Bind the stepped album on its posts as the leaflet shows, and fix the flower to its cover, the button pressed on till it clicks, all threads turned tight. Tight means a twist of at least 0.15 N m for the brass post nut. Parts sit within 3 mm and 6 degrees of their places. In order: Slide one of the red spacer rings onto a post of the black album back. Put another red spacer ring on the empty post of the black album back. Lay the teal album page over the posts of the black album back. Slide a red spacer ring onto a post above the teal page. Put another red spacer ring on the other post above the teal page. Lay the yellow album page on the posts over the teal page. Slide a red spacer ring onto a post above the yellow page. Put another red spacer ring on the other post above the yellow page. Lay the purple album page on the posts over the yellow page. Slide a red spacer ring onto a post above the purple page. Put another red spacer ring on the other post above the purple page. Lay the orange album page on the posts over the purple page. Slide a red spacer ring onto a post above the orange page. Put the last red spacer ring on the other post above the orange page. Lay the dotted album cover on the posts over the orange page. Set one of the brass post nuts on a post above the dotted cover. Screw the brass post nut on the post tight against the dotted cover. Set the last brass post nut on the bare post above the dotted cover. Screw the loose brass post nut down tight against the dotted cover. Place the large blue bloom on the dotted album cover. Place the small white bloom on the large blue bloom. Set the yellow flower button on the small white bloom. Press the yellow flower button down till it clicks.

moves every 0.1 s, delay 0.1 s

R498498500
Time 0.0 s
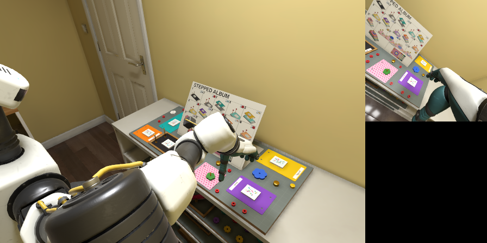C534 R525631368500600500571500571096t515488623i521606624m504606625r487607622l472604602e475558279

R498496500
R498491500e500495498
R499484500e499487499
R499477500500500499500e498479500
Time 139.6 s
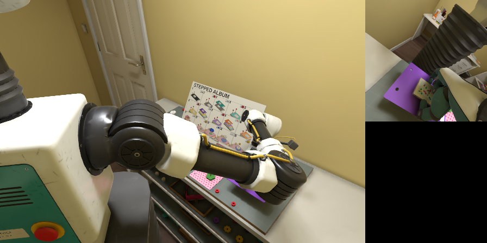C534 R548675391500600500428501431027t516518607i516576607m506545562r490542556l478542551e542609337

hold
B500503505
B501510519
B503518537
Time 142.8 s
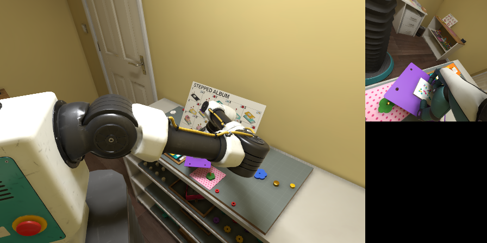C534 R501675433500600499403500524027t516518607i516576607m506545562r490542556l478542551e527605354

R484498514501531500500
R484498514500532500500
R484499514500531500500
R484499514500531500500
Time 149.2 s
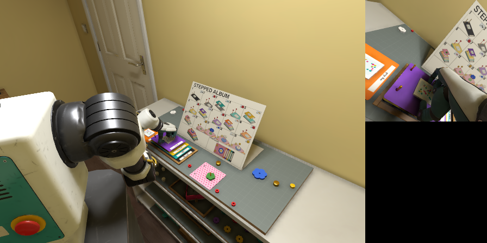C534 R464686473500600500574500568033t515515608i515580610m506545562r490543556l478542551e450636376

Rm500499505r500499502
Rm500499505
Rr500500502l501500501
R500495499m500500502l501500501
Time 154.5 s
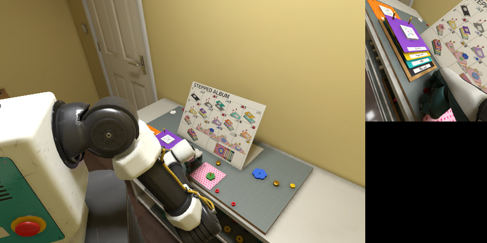C534 R491695432500600500528500596006t517532606i518563607m507544575r490540567l478539560e494639329

Rt500502500i500496500
Rt500499500i500499500r500500499l501500499
Rt501501499i501498499m500500497r500500498l501500498
Rr500500497l501500497
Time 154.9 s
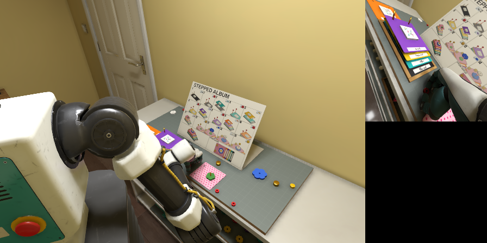C534 R491695432500600500528500596005t517532606i518561608m507544574r490540566l479539559e494639329

Rt501503499i501496499m500500497r500500497
Rm500500497r500500497l500500497
Rm500500497r500500497
Rt500503499m500500497r500500497l500500498
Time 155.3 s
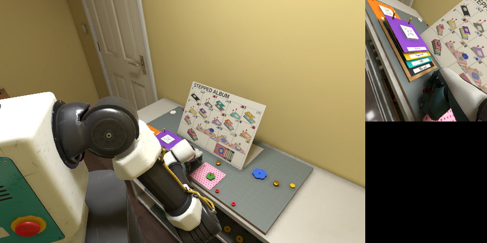C534 R491695432500600500528500596004t518533606i519561607m507544570r490540562l479539556e494639329

Rm500500497l500501498
Rm500500497r500501498
Rl500501498
hold
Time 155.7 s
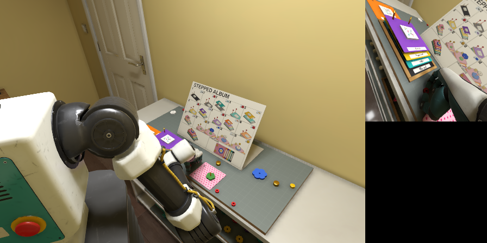C534 R491695432500600500528500596004t518533606i519561607m507544566r490540560l479540554e494639329

Rr500501499
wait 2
R499492499
R498485501
R494477510
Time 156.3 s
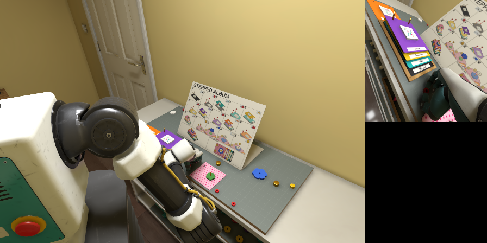C534 R491693432500600500528500596003t518533606i519560608m507544566r490542558l478541553e495639329

R488475520
R479477533
R472481544
R468485552
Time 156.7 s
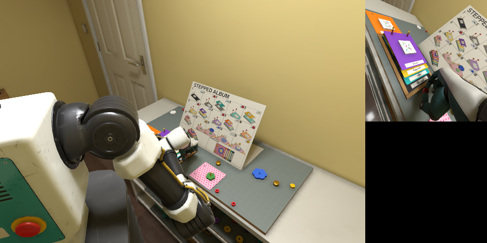C534 R485684442500600500528500596004t517533606i519560608m507544566r490542558l478541553e491640337

R467487555
R466488556
R466488555
R468489552
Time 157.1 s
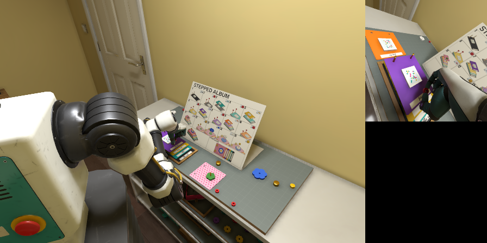C534 R471679469500600499528501596004t517533606i519560608m507544566r490542558l478541553e467641366

R470489549
R475490541
R479491533
R486493522
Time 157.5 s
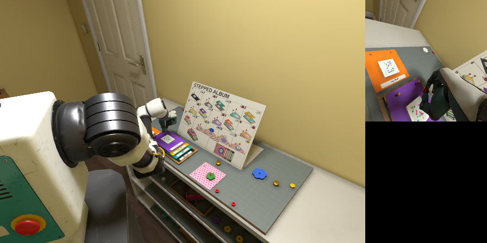C534 R462676486500600499528501596003t517533606i519560608m507544566r490542558l478541553e457633381

R490494514
R495496507
hold
hold
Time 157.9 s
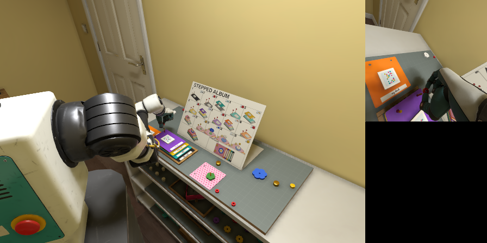C534 R459675492500600500528500596003t517533606i519560608m507544566r490542558l478541553e453628388

hold
hold
hold
R500497497
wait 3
